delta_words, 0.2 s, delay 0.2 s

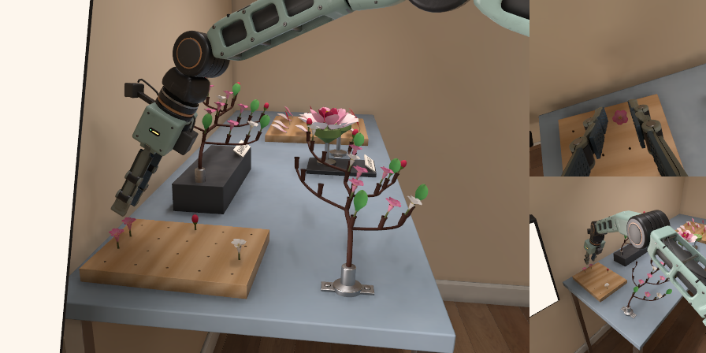R -232 305 799, -49 87 10, 18 -1 98, 35. Base. Camera 401, 0 31 95, 100 -1 0

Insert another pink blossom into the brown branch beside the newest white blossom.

R down 8 near 1 tipaway 0 B500500500
